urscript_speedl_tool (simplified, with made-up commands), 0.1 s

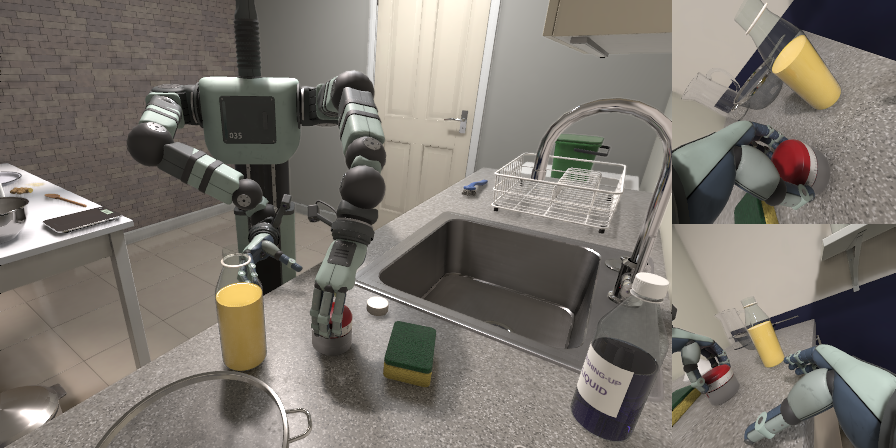R -106 350 610, 65 31 -69, -71 -7 -70, 81, tips 13 -11 103, 17 89 104, 3 90 106, -10 90 102. L -3 344 479, 0 100 1, 35 -1 94, 60, tips 13 -3 104, 18 -76 105, 4 -77 105, -11 -71 102. Camera 395, 1 37 93, 100 -1 0

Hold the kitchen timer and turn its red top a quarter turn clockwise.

right: speedl(in_tool([0.000, 0.000, 0.000, 0.00, 0.00, 0.00]), a=5)
right: rq_move(0)
right: set_thumb([0.000, 0.000, 0.000])
right: set_index([0.000, 0.000, 0.000])
right: set_middle([0.000, 0.000, 0.000])
right: set_ring([0.000, 0.000, 0.000])
left: speedl(in_tool([0.001, 0.001, -0.104, 0.00, 0.00, 0.00]), a=5)
left: rq_move(11)
left: set_thumb([0.000, 0.033, -0.001])
left: set_index([-0.010, -0.009, 0.000])
left: set_middle([0.000, -0.031, 0.000])
left: set_ring([0.000, -0.032, 0.000])
